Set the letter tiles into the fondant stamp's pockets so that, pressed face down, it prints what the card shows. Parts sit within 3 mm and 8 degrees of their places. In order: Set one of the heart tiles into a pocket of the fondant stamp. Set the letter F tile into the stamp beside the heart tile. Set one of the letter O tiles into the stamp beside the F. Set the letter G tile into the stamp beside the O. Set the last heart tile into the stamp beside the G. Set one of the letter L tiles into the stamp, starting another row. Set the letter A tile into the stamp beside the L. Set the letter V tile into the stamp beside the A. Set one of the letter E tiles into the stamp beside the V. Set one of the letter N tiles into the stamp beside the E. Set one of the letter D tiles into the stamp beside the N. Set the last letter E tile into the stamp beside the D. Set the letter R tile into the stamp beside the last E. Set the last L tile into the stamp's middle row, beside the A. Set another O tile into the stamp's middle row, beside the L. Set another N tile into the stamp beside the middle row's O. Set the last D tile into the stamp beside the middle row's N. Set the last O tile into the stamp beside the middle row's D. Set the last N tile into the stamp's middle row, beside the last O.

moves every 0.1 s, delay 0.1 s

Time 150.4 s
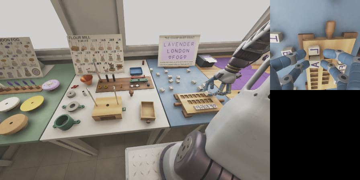C547 R626607351487598488511489401033t518475631i518524631m482520647r482479647e586484304

R501504501
R501504501
R501502502
R502501502
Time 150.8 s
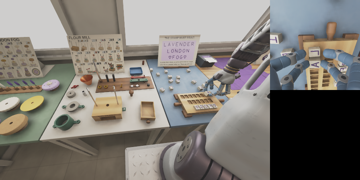C547 R626609352489599488512489401033t518475631i518524631m482520647r482479647e587484305

R501502501500500499500
R499502500502500497500
R498502498505500495500
R497502497507500492500
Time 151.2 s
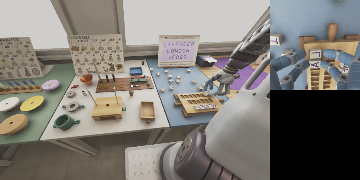C547 R626609352491599489512490401033t518475631i518524631m482520647r482480647e586484305

R497503497507500492500
R498503498506500494500
hold
hold
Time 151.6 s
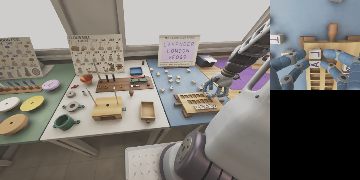C547 R626611351501600498511498401033t518475631i518524631m482520647r482480647e582480301

hold
Rm500504500r500496500
hold
Rm500503499r500497499
Rm500503499r500496499
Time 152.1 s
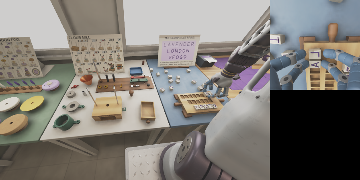C547 R626611351502600499511499401033t518475631i518524631m482522647r482478647e582480301

Rm500504500r500496500
Rm500505500r500496500
hold
hold
